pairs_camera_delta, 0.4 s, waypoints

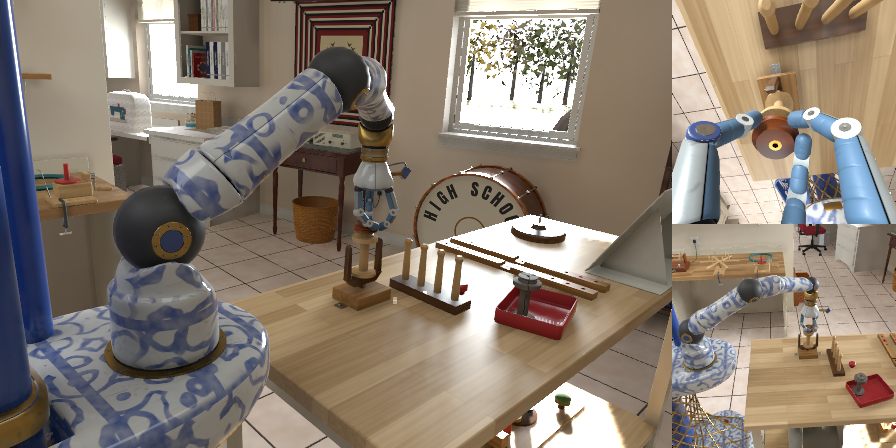R 78 4 1165, -3 96 29, 3 29 -96, 37, tips 0 -36 146, 22 1 142, 8 20 135. Base. Camera 518, 4 -96 -29

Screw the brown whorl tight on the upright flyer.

position x=-10 y=-4 z=+3 rotation rx=+0.7 ry=-21.0 rz=-6.1 grip=+38 thumb thumb_x=+0 thumb_y=-15 thumb_z=-1 index index_x=+18 index_y=+20 index_z=+4 middle middle_x=-51 middle_y=+9 middle_z=+10 | base forward=+0 left=+0 turn_left=+0.1
